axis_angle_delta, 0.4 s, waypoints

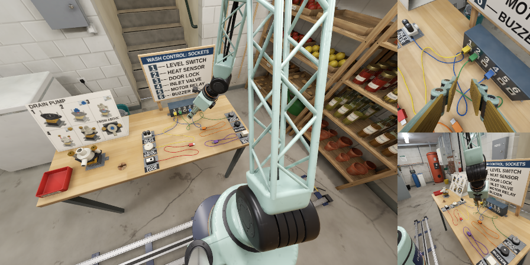R 653 44 106, 36 34 -87, 69 -72 0, 33. Camera 50 187 745, 56 -18 -81, -30 -95 0

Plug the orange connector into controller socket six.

position: -4.0 -6.2 0.0; rotation: 0.01 0.01 1.00 28.4
